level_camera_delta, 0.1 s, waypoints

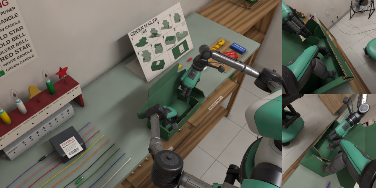R 241 1033 891, 2 98 19, -61 16 -77, 70, tips 15 3 124, 24 88 126, 6 88 125, -9 40 66, -22 39 59. L 136 1125 752, -1 100 1, -69 0 -72, 55, tips 14 -12 124, 24 -83 125, 6 -80 125, -10 -41 65, -21 -39 58. Base. Camera 1142, 0 76 64, 100 0 0

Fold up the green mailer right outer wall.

R499501501500500500498t500501500i500500500m500500500r500500500l500500499 L499513497499501500499t501498500i500502500m500499500r500500500l500500500 B500499500
